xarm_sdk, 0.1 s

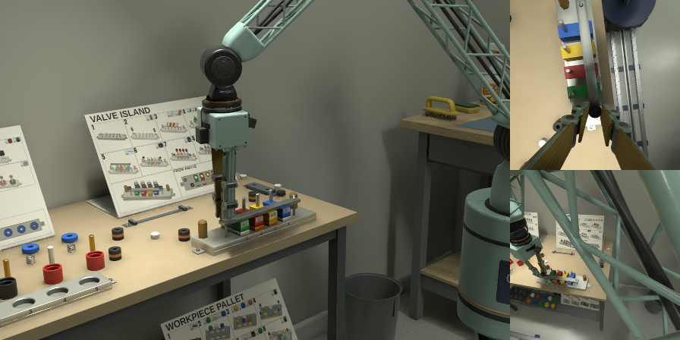R 364 -717 96, 0 0 -100, 78 62 0, 26. Base. Camera 1758 -305 621, -93 -23 -28, -23 97 -2
arm.set_servo_cartesian([364.0, -717.0, 95.9, -179.9, 0.0, 128.3])
arm.set_gripper_position(126)
base.move(0.0, 0.0, 0.0)

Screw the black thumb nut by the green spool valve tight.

arm.set_servo_cartesian([364.2, -718.0, 95.9, -179.4, -0.2, 128.3])
arm.set_gripper_position(180)
